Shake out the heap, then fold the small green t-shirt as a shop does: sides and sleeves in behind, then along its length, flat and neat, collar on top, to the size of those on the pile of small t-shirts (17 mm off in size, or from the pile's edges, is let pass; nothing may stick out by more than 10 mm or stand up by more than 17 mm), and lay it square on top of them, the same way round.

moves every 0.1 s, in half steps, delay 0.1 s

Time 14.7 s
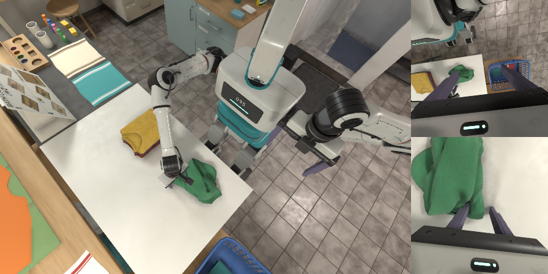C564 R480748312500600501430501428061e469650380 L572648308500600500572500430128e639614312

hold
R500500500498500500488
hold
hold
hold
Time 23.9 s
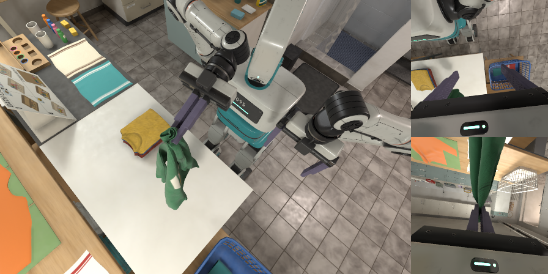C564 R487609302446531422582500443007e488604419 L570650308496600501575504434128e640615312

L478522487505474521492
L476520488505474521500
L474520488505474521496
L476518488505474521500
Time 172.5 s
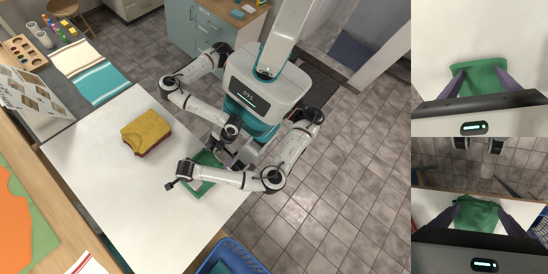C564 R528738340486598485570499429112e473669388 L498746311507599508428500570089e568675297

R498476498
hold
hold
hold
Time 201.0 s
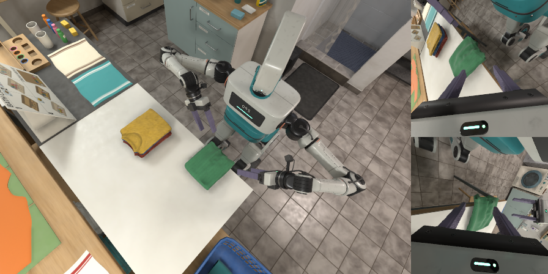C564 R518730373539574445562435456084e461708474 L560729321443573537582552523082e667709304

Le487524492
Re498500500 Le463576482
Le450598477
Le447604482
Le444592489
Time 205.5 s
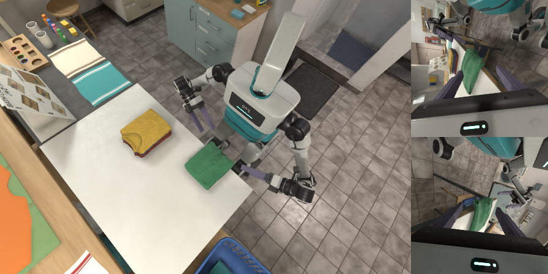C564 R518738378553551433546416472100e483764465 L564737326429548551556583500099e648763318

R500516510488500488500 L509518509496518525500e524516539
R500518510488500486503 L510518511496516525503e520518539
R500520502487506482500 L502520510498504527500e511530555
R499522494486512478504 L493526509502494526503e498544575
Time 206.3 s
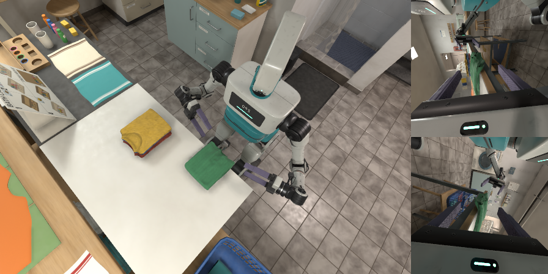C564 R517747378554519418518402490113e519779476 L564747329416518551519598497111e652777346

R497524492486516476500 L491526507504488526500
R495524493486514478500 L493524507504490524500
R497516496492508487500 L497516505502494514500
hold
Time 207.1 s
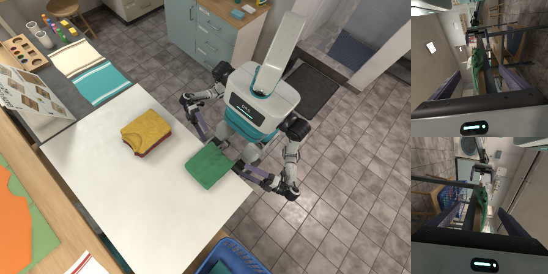C564 R517752375546500411500400500116e541781477 L562752331410500544500600501115e646782366

R524478444 L441478525
R520492456 L456490519
R518498463 L462498518
R519500465 L462500518
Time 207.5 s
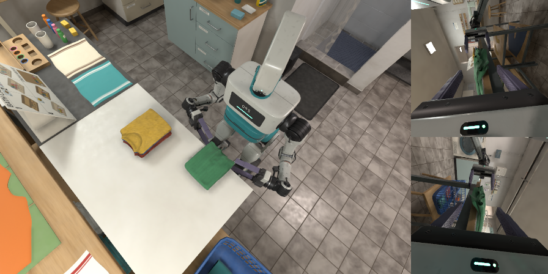C564 R522748364547500412500400500105e539783470 L550748336410500544500600501103e641783366

R519498465e508506472 L464500518
R519498467e508506472 L468498517
R511500480 L480498511
hold
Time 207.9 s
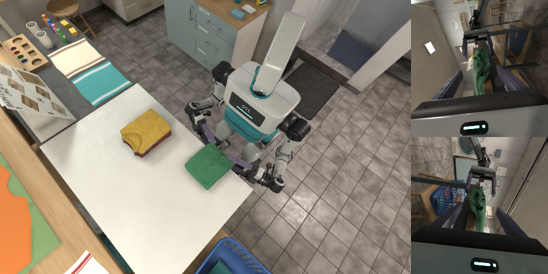C564 R526748356547500411500400500105e540784464 L543748340410500544500600501103e637784367

R500500500
hold
R500500500500500500496 L500500500500500500496
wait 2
R500500500500500500496
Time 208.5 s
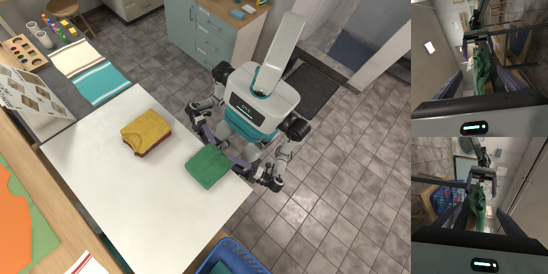C564 R526748356546500411500400500102e540785464 L542748340410500544500600501103e636784367

R500500500500500500496 L500500500500500500496
R500500500500500500496
R500500500500500500495 L500500500500500500496
hold
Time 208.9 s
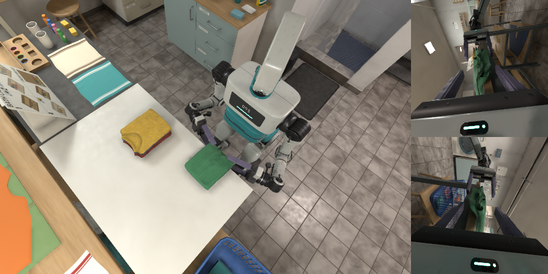C564 R526748356546500411500400500094e540785464 L542748340410500544500600501095e636784367

R500500500500500500496 L500500500500500500496
hold
R500500500500500500496 L500500500500500500496
hold
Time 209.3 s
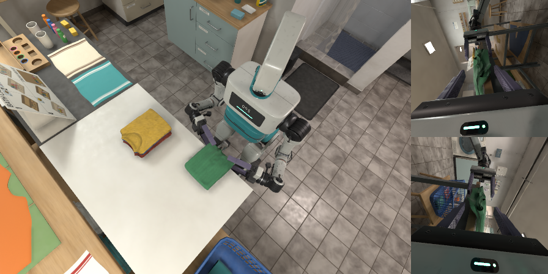C564 R526748356546500411500400500088e540785464 L542748340410500544500600501087e636784367

R500500500500500500495 L500500500500500500495
hold
R500500500500500500496 L500500500500500500496
hold
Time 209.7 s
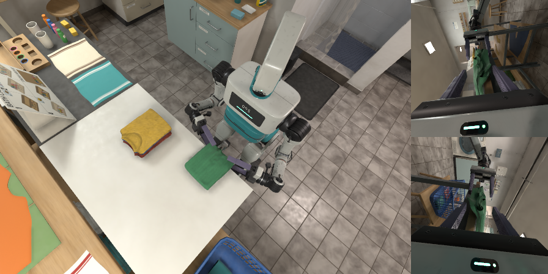C564 R526748356546500411500400500079e540785464 L542748340410500544500600501078e636784367

R500500500500500500496 L500500500500500500496
hold
R500500500500500500496 L500500500500500500495
hold
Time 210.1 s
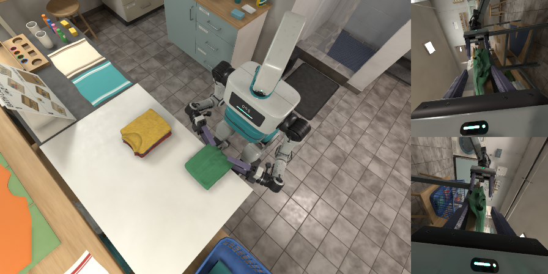C564 R526748356546500411500400500071e540785464 L542748340410500544500600501070e636784367

R500500500500500500496 L500500500500500500496
hold
R500500502500500500496 L502502500500500500496
R502500502 L502502502
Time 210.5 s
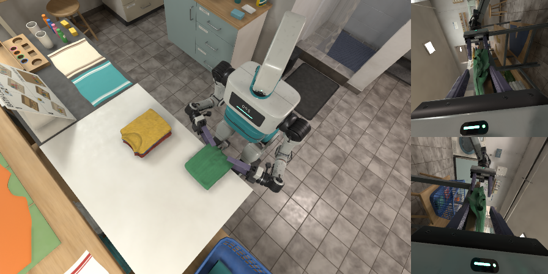C564 R526748356546500411500400500063e540785464 L542748340410500544500600501061e636784367

R502500502500500500496 L502500502500500500496
hold
R500500500500500500497
L500500500500500500496
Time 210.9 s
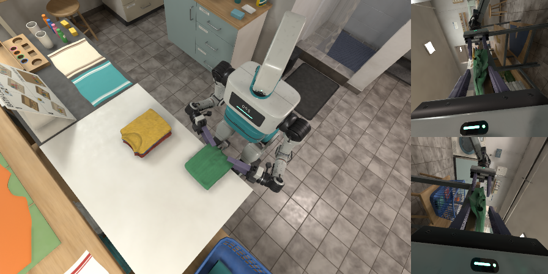C564 R526748356546500411500400500055e540784464 L543748341410500544500600501053e637784368

R500500500500500500496
L500500502500500500496
R500500502500500500497
hold
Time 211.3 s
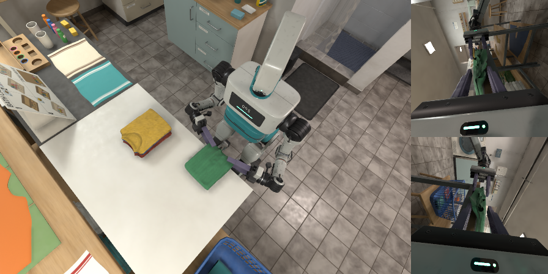C564 R526748356546500411500400500048e540784464 L543748341410500544500600501045e637784368

hold
R502500500500500500496 L500500500500500500496
hold
R500500500500500500496 L502500500500500500496
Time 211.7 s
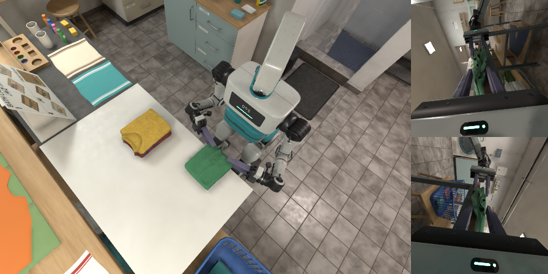C564 R526748357546500411500400500041e540784464 L543748341410500544500600501041e637784368

L502500500500500500495
R500500500
hold
R500500500500500500496 L500500500500500500496
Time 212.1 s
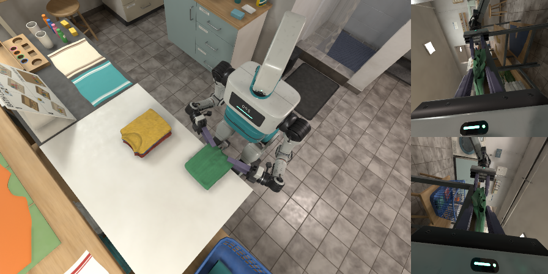C564 R527748357546500411500400500037e540784464 L543748341410500544500600501036e637784368

hold
R500498502500500500496 L500498502500500500496
hold
R502500500 L500500500
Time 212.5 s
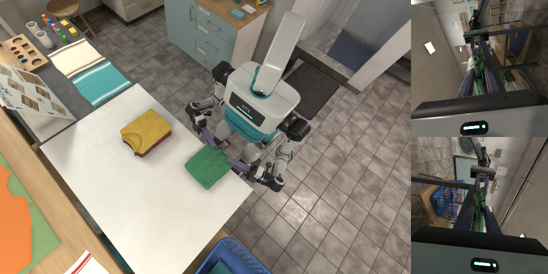C564 R527748357546500411500400500029e540784464 L543748341410500544500600501028e637784368

hold
R500500500
R500500500500500500496 L500500500500500500496
hold
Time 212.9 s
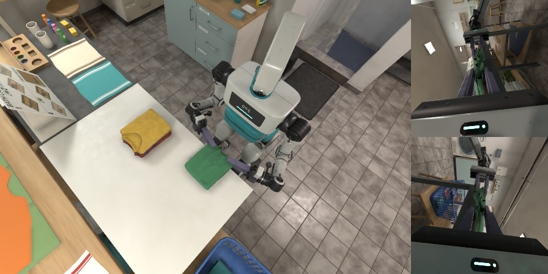C564 R527748357546500411500400500025e540784464 L543748341410500544500600501025e637784368

R500500502500500500497 L500500500500500500496
hold
R500500500
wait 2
R500500500500500500496 L500500502500500500496
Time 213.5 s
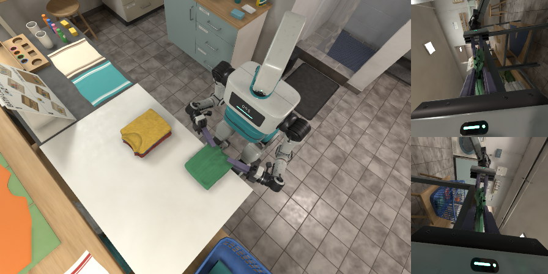C564 R527748357546500411500400500022e540784465 L543748341410500544500600501021e637784368

hold
R500500500500500500496 L500500500500500500496
hold
R500500500500500500496 L500500500500500500496
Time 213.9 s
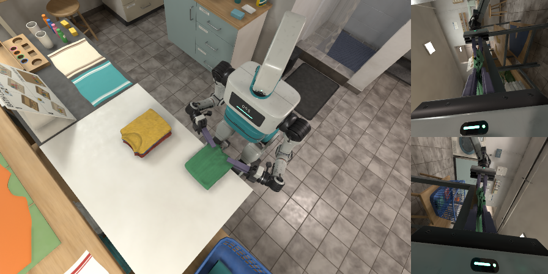C564 R527748357546500411500400500014e540784465 L543748341410500544500600501013e637784368

hold
R500500500500500500497 L500500500500500500497
hold
hold
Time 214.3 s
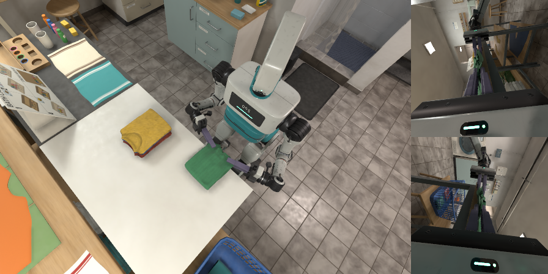C564 R527748357546500411500400500009e540784465 L543748341410500544500600501008e637784368

hold
R500492500507500495497 L500492500507500493497
R500484500514500488500 L500484498514500486505
R500482498516500483500 L500482498516500483500
R498482498516500483500 L500482500516500485500
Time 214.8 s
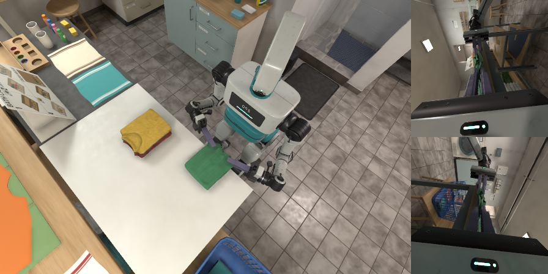C564 R527746357546503411495400494008e538785464 L543746341410502544505600506008e638784365

R498480498518500483500 L498482498518500483500
R498482498519500481500e470502474 L498480498518500483500
R498482498519500481500e469500472 L498480498520500483500
R498480498519500481500e465500471 L498480498519500481500
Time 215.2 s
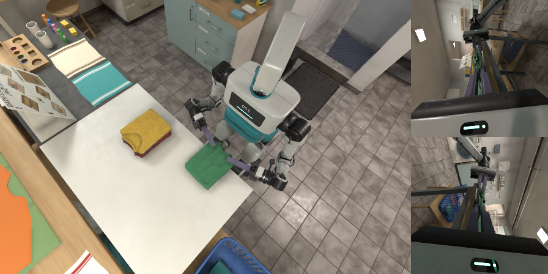C564 R526742356547508412482403481008e531785459 L543742341411508545518597519008e638783357

R498480498519500481500 L498480498519500481500
R497480496519500481500 L497480496520500483500e489492455
R497480496519500481500 L497480496522500482500e487490455
R495480497519500481500 L497480496521500480500e488486451
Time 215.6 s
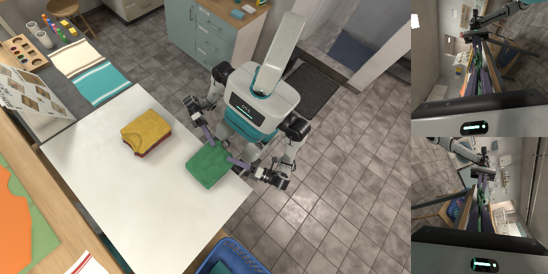C564 R526737356549514414468411467008e523785453 L542737340412514546532589533008e637782347

R495480495521500480500 L497480496519500481500e488484449
R495480495521500480500 L495480495519500481500e488482451
R495480495519500479500 L495480495521500480500
R495480497519500479500 L495480495521500480500
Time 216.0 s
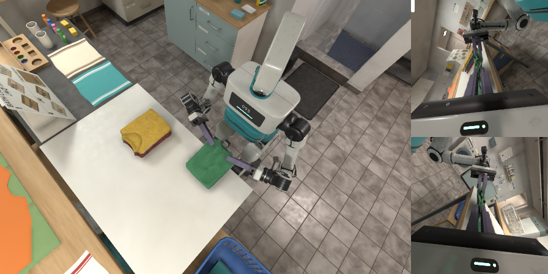C564 R525733355551521417456423454008e513782445 L541733339415520549544577545008e634779336

R497480496521500480500 L495480495521500480500
R497480494521500480500 L495478497521500480500
R495480495521500479500 L495480495521500480500
R493480495521500479500e472480464 L495480495521500480500
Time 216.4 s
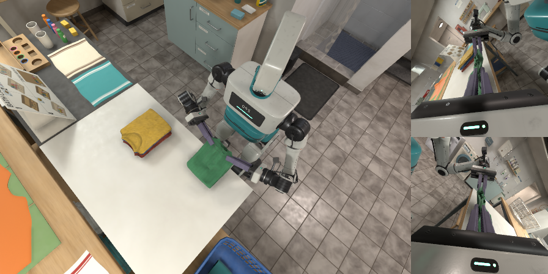C564 R524729354555525420445439443008e505778438 L540729338419525553555561557008e631773326

R493480495521500479500 L495480493521500480500
R495478495521500479500 L495480493521500480500
R495480493521500479500e461472484 L495478495523500478500
R493480493521500479500e453470497 L493480495523500478500
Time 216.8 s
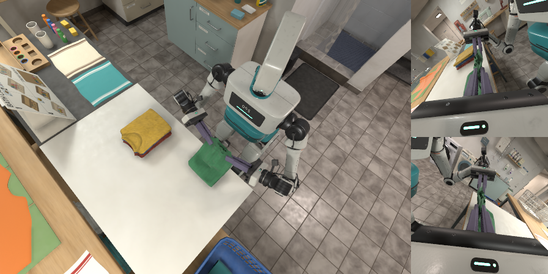C564 R523724353559528425437458435008e498773431 L539724337423528557563542565008e628768317

R493480495523502478500e462470492 L493480495521500480500
R495480495521502480500 L495480495519498481500
R497488496512500488500 L497488496512498488500
L500496498
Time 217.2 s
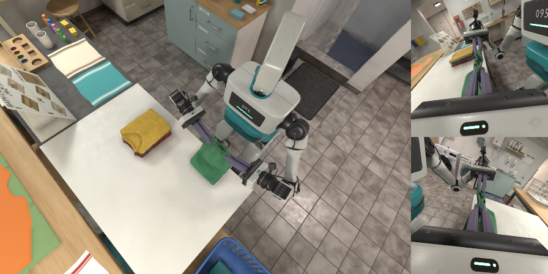C564 R522720351564531429432480430008e490767428 L538720336427530562568520570008e625762310

hold
hold
hold
R500494500 L500494500
R500484500e500484500 L500484500e494484501
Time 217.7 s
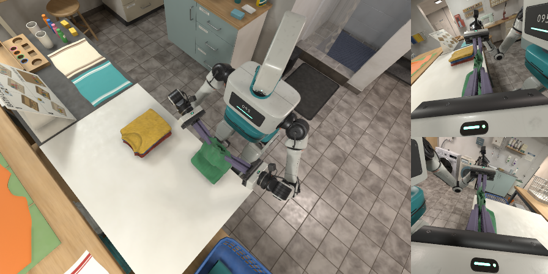C564 R521719351564531430431483429008e490767428 L538719335428530562568518571008e625761310

R500472500e502470502 L500472500e494472503
R500462502e502462502 L500462500e498460500
R500454500e497456496 L500454500e497454494
R500448500e493452493 L500448500e495452493
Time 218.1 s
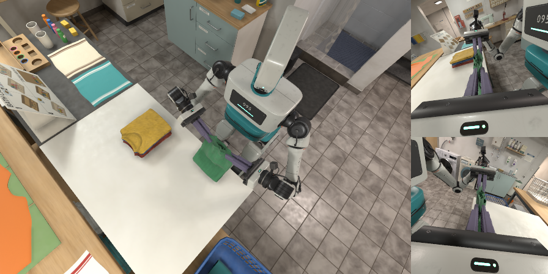C564 R521713351564531430431483429008e490761427 L538713335428530562568518571008e624756310

R500454500e495456497 L500454500e497456494
R500462500e500462502 L500464500e500462500
R500464500e500462502 L500464500e500462502
R500460500e500460500 L500460500e500460500
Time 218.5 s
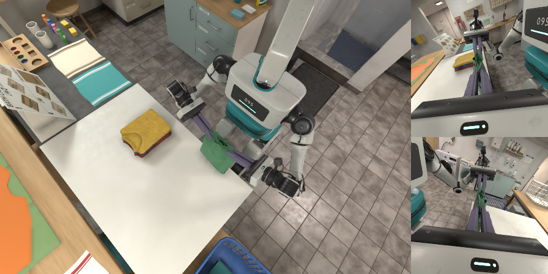C564 R521703351564531430431483429008e489751427 L538703335428530562568518571008e624746309

R500462500e502462502 L500462500e500460500
R500462500e502462502 L500462500e500460500
R500460500e500460500 L500460500e500460500
R500458500e500460500 L500458500e498458498
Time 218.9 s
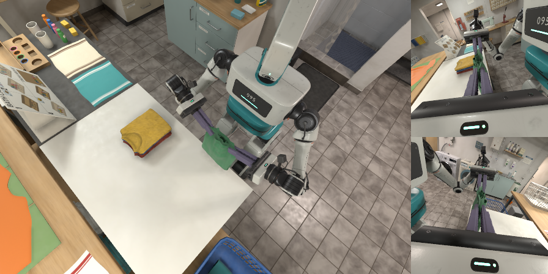C564 R521694351564531430431483429008e489742427 L538694335428530562568518571008e624737309

R500460500e500460500 L500460500e500460500
R500460500e500460500 L500460500e500460500
R500462500e500460500 L500462500e500460500
R500462500e500462500 L500462500e500460500
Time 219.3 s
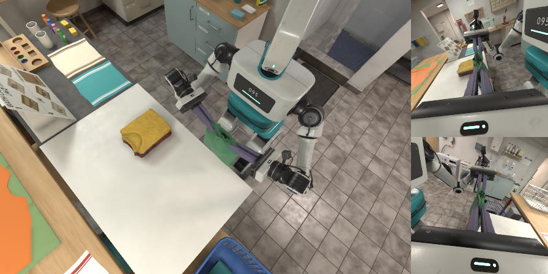C564 R521685351564531430431483429008e489733427 L537685335428530562568518571008e624728309

R500462500e502462502 L500464500e500462500
R500466500e505464503 L500466500e501464504
R500474500e509470507 L500474500e503468508
R500486500e507484505 L500486500e503482506
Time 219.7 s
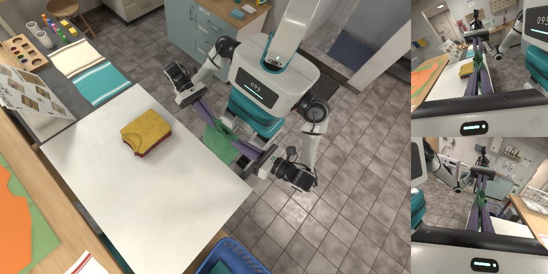C564 R521677351564531430431483429008e489725427 L537677335428530562568518571008e624720309

hold
R500500500
L500498500
hold
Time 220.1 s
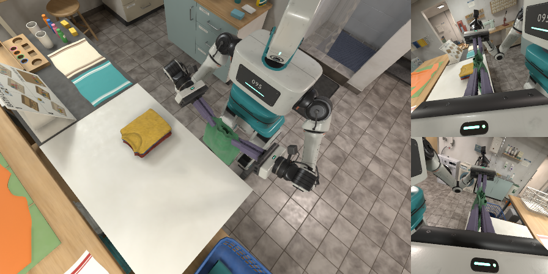C564 R521676351564531430431483429008e490723428 L537676335428530562568518571008e624718310

hold
hold
hold
Le507494495
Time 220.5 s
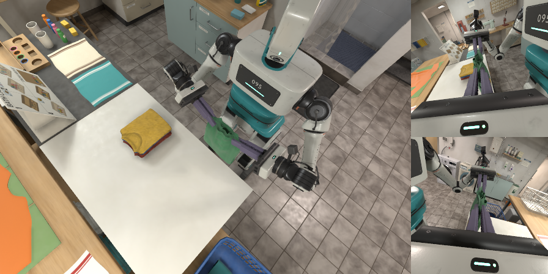C564 R521676351564531430431483429008e490723428 L537675335428530562568518571008e624718310

Le534478485
Le557464477
L502500500e563456476
L502500500502500500500e559456479
